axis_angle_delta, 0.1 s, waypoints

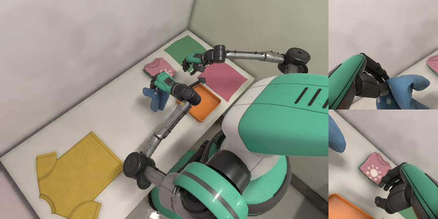R 446 -271 194, 0 -1 -100, 100 8 0, 21, tips 15 28 125, 21 64 125, 4 64 125, -13 65 122, -28 67 109. L 464 -57 260, 44 -1 -90, -90 1 -44, 0, tips 13 -40 125, 21 -55 125, 4 -54 126, -12 -48 122, -27 -50 109. Base. Camera 140 344 992, 26 -39 -88, -71 -69 10

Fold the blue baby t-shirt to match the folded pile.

right position: 0.0 0.0 0.0; rotation: -0.18 0.09 0.98 0.5; gripper: 2.1; thumb: 0.0 -0.1 0.0; index: 0.0 0.0 0.0; middle: 0.0 0.1 0.0; little: 0.0 0.1 0.0
left position: -4.5 0.8 -0.1; rotation: 0.99 0.13 -0.02 0.8; thumb: 0.4 -2.2 -0.9; index: -0.1 1.1 -0.5; middle: 0.0 0.7 -0.4; ring: 0.0 0.0 0.0; little: 0.0 0.1 0.0
base: 0.0 0.0 0.0
